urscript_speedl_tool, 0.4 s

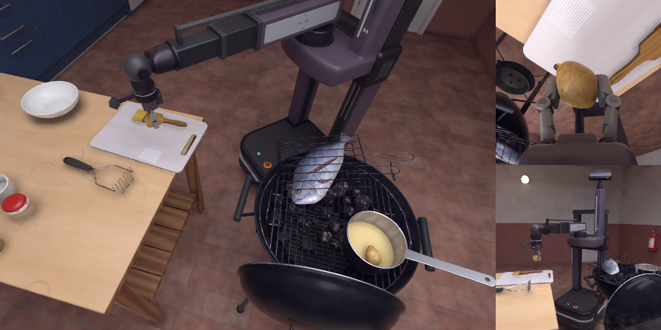R -270 628 626, -1 100 0, -46 0 89, 37. Camera 849, 5 81 59, 100 -6 0

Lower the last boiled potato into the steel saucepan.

speedl(in_tool([-0.136, -0.191, 0.001, 0.00, 0.00, -0.39]), a=5)
rq_move(125)
